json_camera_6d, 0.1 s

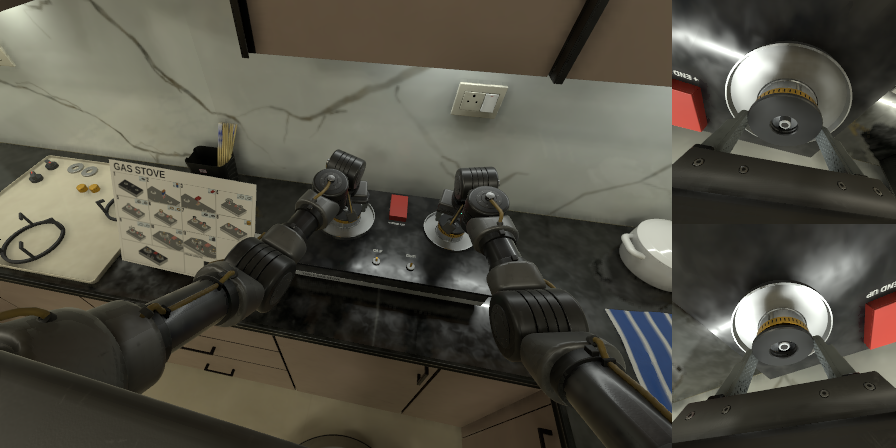R 327 -7 845, 14 37 92, -91 -31 27, 77. L 28 -51 888, 3 35 94, -100 -6 5, 94. Base. Camera 771, 0 -65 -76
{"right": {"position": [0.327, -0.007, 0.845], "rotation": [-0.383, 0.874, -0.299, -0.913, -0.309, 0.266], "gripper": 0.077}, "left": {"position": [0.028, -0.051, 0.888], "rotation": [-0.071, 0.936, -0.346, -0.997, -0.058, 0.050], "gripper": 0.094}, "base": [0.000, 0.000, 0.000]}

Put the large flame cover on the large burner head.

{"right": {"position": [0.327, -0.006, 0.847], "rotation": [-0.383, 0.874, -0.299, -0.913, -0.310, 0.265], "gripper": 0.072}, "left": {"position": [0.028, -0.051, 0.887], "rotation": [-0.071, 0.936, -0.345, -0.997, -0.058, 0.050], "gripper": 0.089}, "base": [0.000, 0.000, 0.000]}
